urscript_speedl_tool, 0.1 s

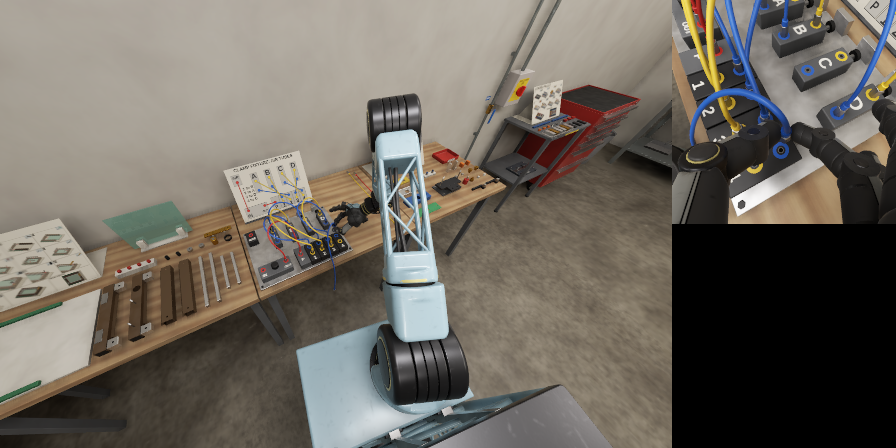R -1 853 732, -71 70 5, 4 -3 100, 6, tips 0 -14 175, 30 94 176, 0 15 177, -30 94 176. Base. Head -17 49. Camera 1834, 0 75 66, 100 0 0

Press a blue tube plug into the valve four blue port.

speedl(in_tool([0.000, 0.000, 0.000, 0.00, 0.00, 0.00]), a=5)
rq_move(255)
set_thumb([0.000, 0.000, 0.000])
set_index([0.000, 0.000, 0.000])
set_middle([0.000, 0.000, 0.000])
set_ring([0.000, 0.000, 0.000])
set_base([0.000, 0.000, 0.00])
set_head([0.00, 0.00])
